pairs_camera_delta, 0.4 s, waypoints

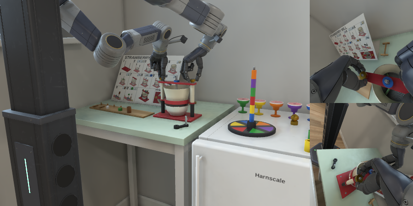R 166 -110 1248, 3 97 24, -99 5 -9, 23, tips 15 27 125, 24 65 125, 6 65 126, -9 40 66, -21 39 60. L 36 -125 1331, 3 97 22, 11 22 -97, 21, tips 15 -28 125, 24 -64 126, 6 -64 126, -10 -40 66, -22 -39 60. Base. Camera 1218, -3 -97 -23

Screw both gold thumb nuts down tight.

R: position x=-1 y=+1 z=+0 rotation rx=+0.3 ry=+14.3 rz=+3.4 grip=-8 thumb thumb_x=+1 thumb_y=+9 thumb_z=-3 index index_x=-1 index_y=-5 index_z=-1 middle middle_x=+0 middle_y=-6 middle_z=-2 little little_x=+0 little_y=+0 little_z=+0 | L: position x=+0 y=+2 z=+0 rotation rx=+0.3 ry=+14.8 rz=+3.7 grip=-19 thumb thumb_x=+5 thumb_y=-37 thumb_z=-17 index index_x=-4 index_y=+20 index_z=-8 middle middle_x=-1 middle_y=+18 middle_z=-9 ring ring_x=+0 ring_y=+0 ring_z=-3 little little_x=+1 little_y=+0 little_z=-4 | base forward=+0 left=+0 turn_left=+0.0
